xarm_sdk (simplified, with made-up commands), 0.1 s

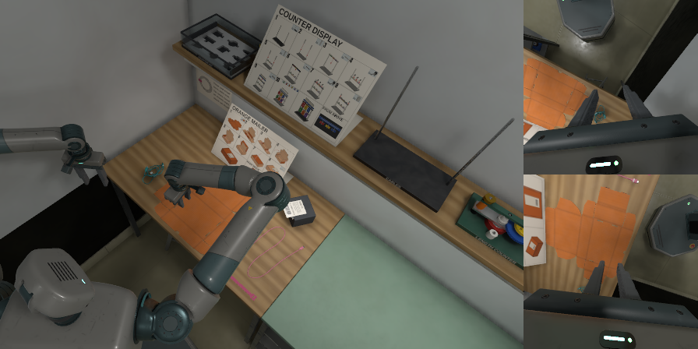R 559 -164 1089, 16 1 -99, -86 50 -13, 30. L 584 173 1133, 0 -1 -100, 0 100 -1, 60. Base. Camera -128 -367 2308, 57 -7 -82, 4 -99 11
right.set_servo_cartesian([558.6, -163.9, 1089.4, -172.6, 5.0, -119.5])
right.set_gripper_position(197)
left.set_servo_cartesian([583.7, 173.3, 1133.3, -179.3, 0.0, -179.9])
left.set_gripper_position(396)
base.move(0.0, 0.0, 0.0)

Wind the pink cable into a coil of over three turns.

right.set_servo_cartesian([558.3, -167.7, 1089.5, -172.5, 5.3, -119.5])
left.set_servo_cartesian([583.4, 169.0, 1134.1, -179.6, 0.0, -179.9])
base.move(-8.7, -38.1, -3.5)
